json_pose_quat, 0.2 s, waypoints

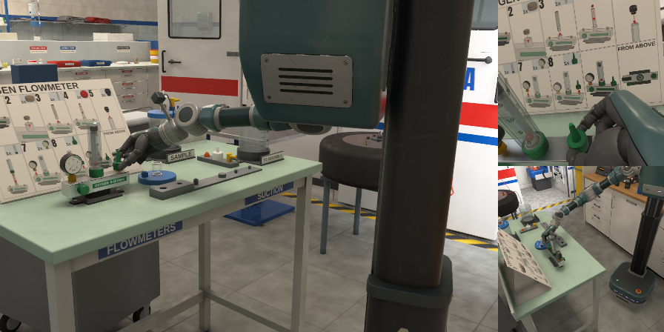R 637 -393 75, 41 63 -66, 84 -54 2, 11, tips 15 29 124, 15 65 125, 7 45 62, -10 42 56, -22 42 51. Base. Camera -106 652 395, 34 -91 -25, -94 -35 2
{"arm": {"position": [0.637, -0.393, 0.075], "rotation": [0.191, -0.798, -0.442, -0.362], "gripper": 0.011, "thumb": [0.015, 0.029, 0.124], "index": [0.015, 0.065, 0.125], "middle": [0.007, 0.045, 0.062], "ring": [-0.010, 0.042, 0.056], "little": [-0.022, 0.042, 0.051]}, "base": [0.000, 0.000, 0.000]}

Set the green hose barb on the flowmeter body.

{"arm": {"position": [0.637, -0.393, 0.074], "rotation": [0.191, -0.798, -0.442, -0.361], "gripper": 0.015, "thumb": [0.015, 0.026, 0.124], "index": [0.015, 0.068, 0.126], "middle": [0.007, 0.045, 0.063], "ring": [-0.010, 0.043, 0.056], "little": [-0.021, 0.041, 0.052]}}
